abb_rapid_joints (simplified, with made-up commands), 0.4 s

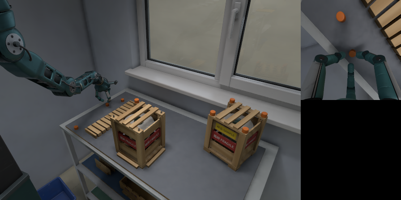R joints -12 34 48 -11 -34 -165, 650 109 67, 15 1 -99, -99 -7 -16, 32, tips 0 -25 152, 21 12 152, -21 12 152. Torso joints 783. Base. Camera -281 -651 775, 77 36 -53, 40 -92 -4
MoveAbsJ [-12.4,34.3,47.6,-11.4,-33.9,-165.0], v10, fine, tool0;
g_MoveTo 32.0;
Set_thumb [0.0,-24.9,152.3];
Set_index [20.9,12.1,152.1];
Set_middle [-20.6,11.9,152.4];
Set_torso [783.0];
Set_base [0.0,0.0,0.0];

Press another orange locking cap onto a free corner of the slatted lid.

MoveAbsJ [-12.2,38.9,30.8,-15.8,-21.8,-160.3], v200, fine, tool0;
g_MoveTo 19.1;
Set_thumb [0.0,-19.4,152.3];
Set_index [12.7,7.0,152.1];
Set_middle [-16.6,9.9,152.4];
